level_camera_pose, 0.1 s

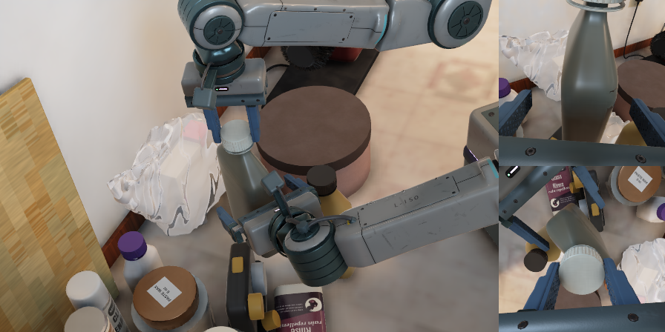R -122 682 727, -1 100 1, -99 -1 10, 47. L -107 795 692, -42 38 82, 89 0 45, 110. Camera 1110, -11 72 69, 99 15 0
R469671432499600501401499510047 L473699423458538582589500545110

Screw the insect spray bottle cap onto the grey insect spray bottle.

R470669428499600501401499511037 L472699425458539582589500545110
